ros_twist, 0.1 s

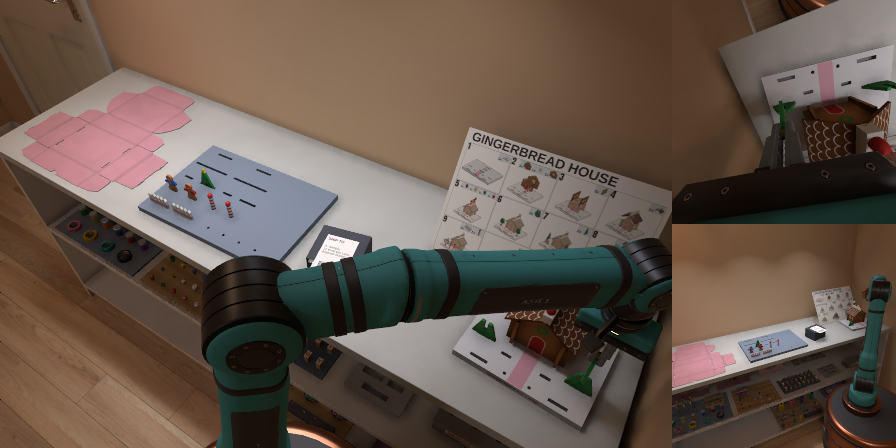R 323 -558 136, 0 0 -100, 41 91 0, 5. Camera -227 -277 959, 66 21 -72, 25 -97 -5

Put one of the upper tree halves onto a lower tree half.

twist: {linear: {x: 0.000, y: 0.002, z: -0.038}, angular: {x: 0.00, y: 0.00, z: 0.00}}
gripper: {position: 0.000}
